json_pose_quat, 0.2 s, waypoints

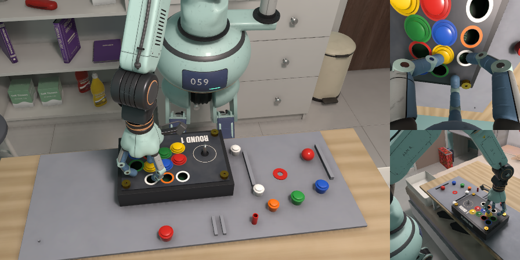R 452 -169 862, -3 0 -100, 95 -30 -3, 44, tips 0 -29 144, 26 15 147, -26 15 147. Base. Camera 1059 -87 1583, -71 4 -70, 5 100 1
{"arm": {"position": [0.452, -0.169, 0.862], "rotation": [0.011, -0.806, -0.592, 0.010], "gripper": 0.044, "thumb": [0.000, -0.029, 0.144], "index": [0.026, 0.015, 0.147], "middle": [-0.026, 0.015, 0.147]}, "base": [0.000, 0.000, 0.000]}

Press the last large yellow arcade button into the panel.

{"arm": {"position": [0.455, -0.169, 0.851], "rotation": [-0.004, -0.806, -0.592, 0.000], "thumb": [0.000, -0.030, 0.148], "middle": [-0.026, 0.015, 0.146]}}
